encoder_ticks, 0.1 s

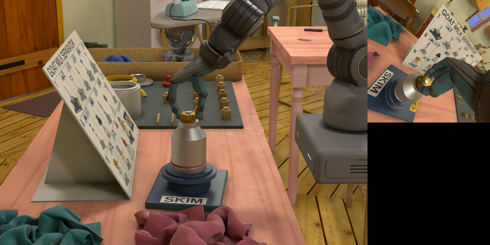R joints -23 22 27 93 -50 61 89, 459 276 990, -1 0 -100, 95 -32 -1, 24, tips 12 18 104, 17 54 106, 3 56 105. Torso joints 511. Base. Camera 461 1432 1343, 0 -95 -31, -100 0 0
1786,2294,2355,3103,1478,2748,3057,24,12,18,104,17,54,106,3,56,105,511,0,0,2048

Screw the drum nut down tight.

1687,2426,2308,2907,1498,3019,3316,9,16,37,99,17,39,101,3,49,103,511,0,0,2048
